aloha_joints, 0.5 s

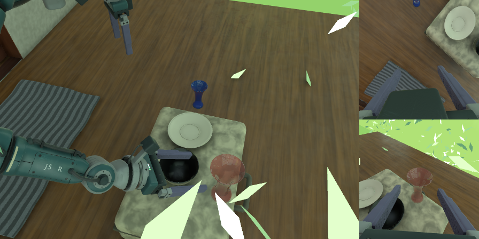R joints -52 39 17 87 8 14 -141, 225 -460 332, 85 -14 -51, -16 -99 0, 80. L joints 65 3 -87 101 65 -96 96, 238 -37 418, 0 0 -100, 0 -100 0, 80. Torso joints 117. Camera 46 -718 911, 31 55 -78, 87 -49 0
[1.127, 0.049, -1.524, 1.756, 1.139, -1.672, 1.675, 1.00, -0.906, 0.678, 0.304, 1.521, 0.137, 0.241, -2.463, 1.00, 0.117]

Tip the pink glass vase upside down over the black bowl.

[1.135, 0.049, -1.513, 1.765, 1.149, -1.684, 1.680, 1.00, -0.928, 0.682, 0.320, 1.549, 0.146, 0.227, -2.461, 1.00, 0.064]
